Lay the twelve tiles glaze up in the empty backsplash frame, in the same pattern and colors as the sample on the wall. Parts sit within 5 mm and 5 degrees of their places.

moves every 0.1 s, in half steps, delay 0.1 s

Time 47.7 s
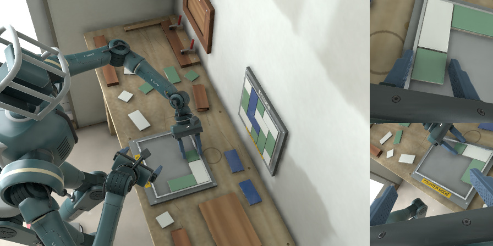C551 R476811471524560576588520456110e440824374 L515873515523571434406500466054e443815593

L473464524502494501500
L457468537502492501500
L444476548502490501500
L434488557501490503500
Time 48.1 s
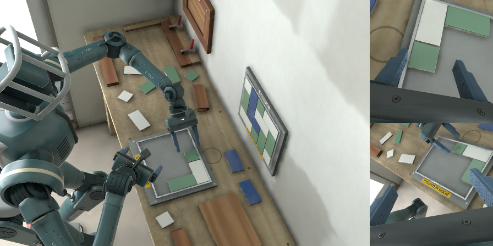C551 R476811471524560576588520456110e440824374 L510866520526572436407500462070e438809601

L427492563501490503500
L424498564501490503500
L424500566502490501500
L424502566504490502500
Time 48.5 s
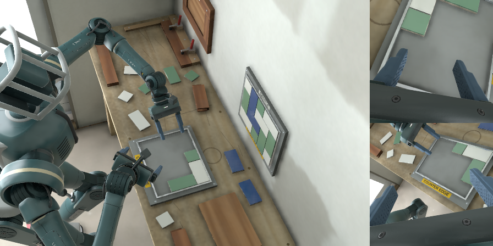C551 R476811471524560576588520456110e440824374 L495864533530573439411499455070e422805614

L422502564503492503500
L424502564501492503500
L424506566502490501500
L427510563502490501500
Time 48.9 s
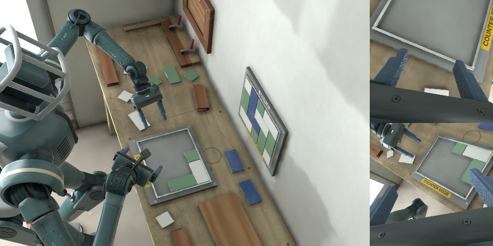C551 R476811471524560576588520456110e440824374 L478864547534574442414499448070e401803622

L437516554501490503500
L450522542501492503500
L466528530501494503500
L480524518502494501500
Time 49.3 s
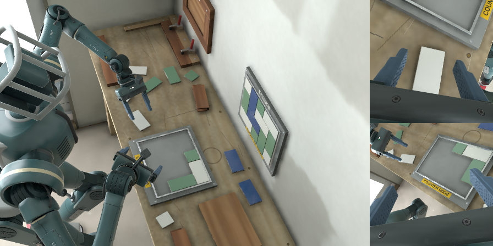C551 R476811471524560576588520456110e440824374 L464867559538575446419499442070e382801625

L491514507
L499504502
hold
L500500500
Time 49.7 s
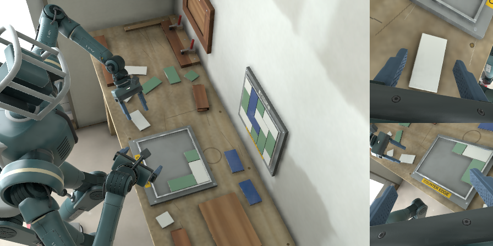C551 R476811471524560576588520456110e440824374 L461870562539576448420500440070e379800624

L501504498500502500491
L506516491500504500500
L509526489500506500500
L508526490
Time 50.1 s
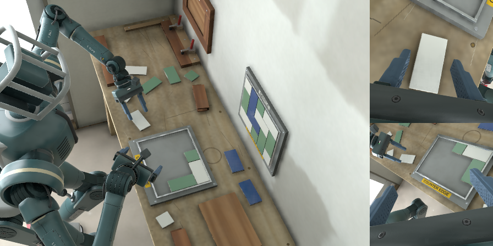C551 R476811471524560576588520456110e440824374 L462872561538576447419500441061e381801624

L505522493500502500500
L503514499
L500506500
L500502500
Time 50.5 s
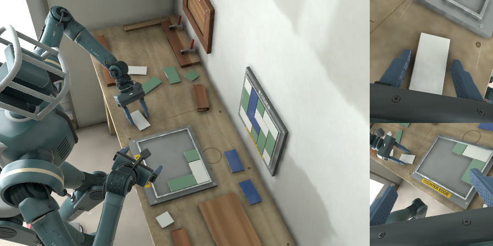C551 R476811471524560576588520456110e440824374 L463876559537576446418499443061e385802624

hold
hold
L500500500500502500478
hold
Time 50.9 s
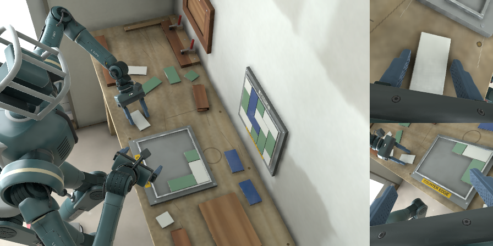C551 R476811471524560576588520456110e440824374 L463877559537576446418499443061e385802624

hold
hold
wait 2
L501492498
L505474493
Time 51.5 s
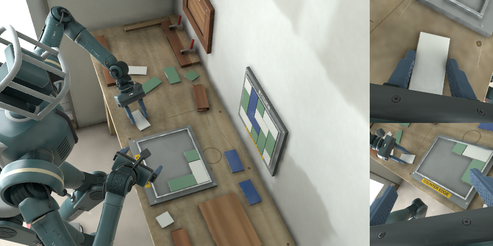C551 R476811471524560576588520456110e440824374 L463877559537576446417500444048e385803624

L510458485500502500500
L521454470500508500500
L537458452500510500500e555496498
L550470436500510500500
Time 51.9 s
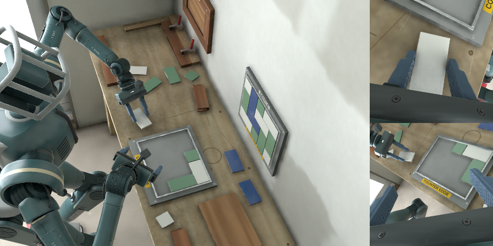C551 R476811471524560576588520456110e440824374 L465869556535576445416500445048e387802624

L558480426500510500500
L562490417500510500500
L565494414501510498500
L565498414501510498500
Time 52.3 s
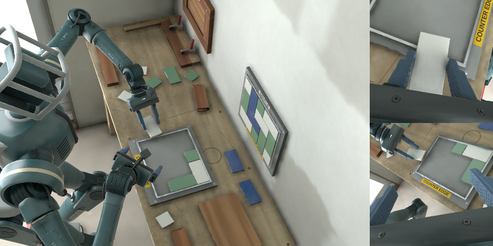C551 R476811471524560576588520456110e440824374 L477865540531576443412499452048e407803621

L564500416500510500500e599504447
L565502414500510500500e596506438
L563504418498508499500e584506437
L552510430498508499500e568514439
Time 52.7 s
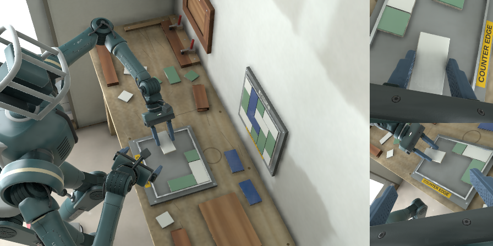C551 R476811471524560576588520456110e440824374 L492865521526576441409500460048e429804609

L544516444501510498500
L530520463501508498500
L517518479500504500500
L506510491
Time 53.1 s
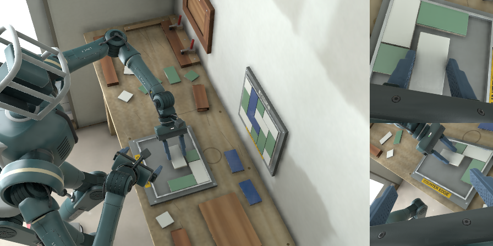C551 R476811471524560576588520456110e440824374 L501868509522576439406500466048e441808597

hold
hold
hold
L510506491
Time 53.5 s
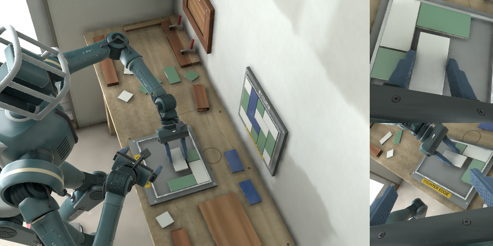C551 R476811471524560576588520456110e440824374 L502870508522576439406500466048e442808596

L518514482500502500500
L517516485
L511510494
L508506497
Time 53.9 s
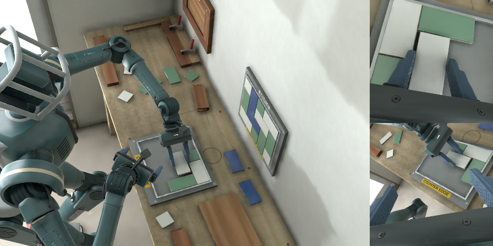C551 R476812471524560576588520456110e440824374 L505872505521576439406499467048e445810593

L506506496
hold
hold
hold
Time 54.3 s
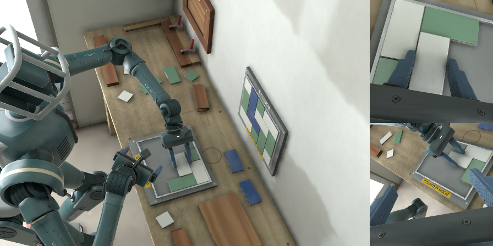C551 R476811471524560576588520456110e440824374 L506873504521576439406500467048e445811592

L500500500500500500510
L500500500500500500506
hold
hold
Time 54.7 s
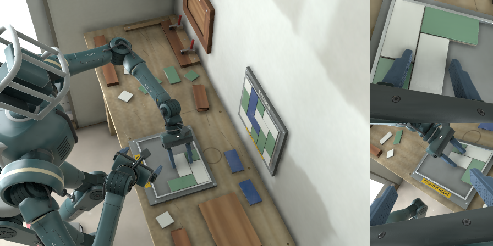C551 R476811471524560576588520456110e440824374 L506873505521576439406500467054e445811592

R501506498500502500460 L499492502500498500500
R502514496498504499500 L499476508500496500500
R506534491494510500500 L498462521500490500500
R512562486489518500500 L497454540500480500500
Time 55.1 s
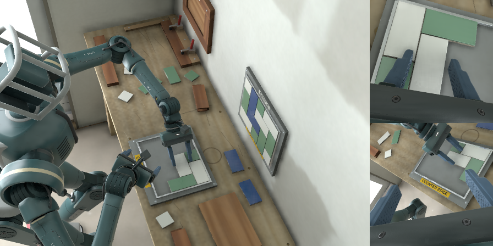C551 R476814470526561575587519454093e439824373 L506870506523576439406500465054e445810593

R521580476489522500500 L495452561500474500500
R525584469487522499500 L493454577500474500500
R530584463487524499500 L490458589499474502500e442464558
R531586461487524499500 L488460599499472502500
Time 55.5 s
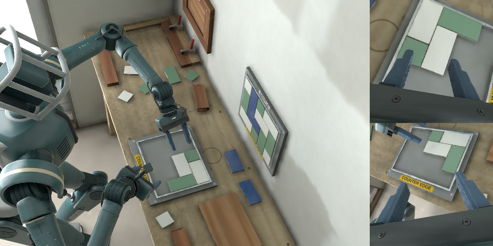C551 R481831465537567564578514439070e431825369 L505860520534576445415500448054e437802602

R531586461487524499500 L488462599500474500500
R534586460486524498500 L490464599500474500500
R531592461486524498500 L490464599500474500500
R527594466487524499500 L488464599500474500500
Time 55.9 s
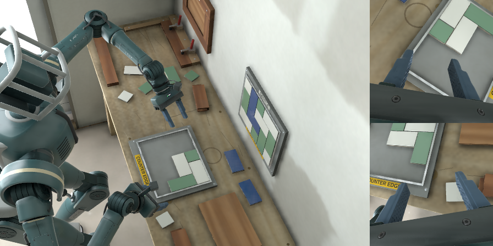C551 R488850456548572549566507425070e424827366 L502851542544576452427499431054e422797614

R519590473489522500500 L490468593500474500500
R513580484490520498500 L492472583500472500500
R508556490492514499500 L492478562500476500500
R503524497 L496484542500480500500
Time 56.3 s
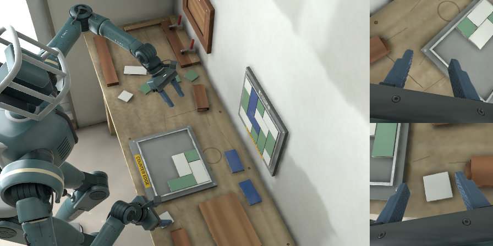C551 R491868451555575536554501416070e420834369 L500845561553576462442500418054e408796620

L499492523500486500500e488488502
L499498508e495492502
hold
L500502500
